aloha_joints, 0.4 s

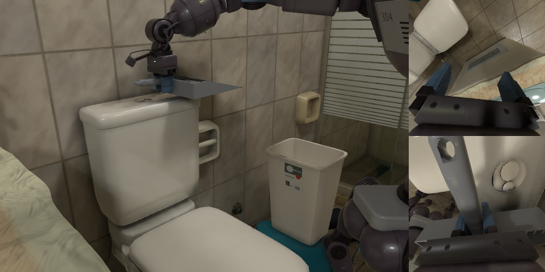R joints 113 41 -106 57 -67 70 -11, 824 -161 899, -2 -2 -100, 71 -70 1, 22. L joints 66 91 -17 107 -80 110 -143, 584 421 1137, 3 0 -100, 0 100 0, 94. Torso joints 154. Camera 624 876 1105, 7 -94 -33, -100 -6 -2
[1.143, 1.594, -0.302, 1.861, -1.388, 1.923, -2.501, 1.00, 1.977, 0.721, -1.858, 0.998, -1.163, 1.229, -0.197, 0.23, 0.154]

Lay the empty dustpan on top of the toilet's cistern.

[1.141, 1.594, -0.302, 1.861, -1.387, 1.922, -2.502, 1.00, 1.939, 0.600, -1.834, 0.755, -1.146, 1.283, -0.303, 0.00, 0.154]
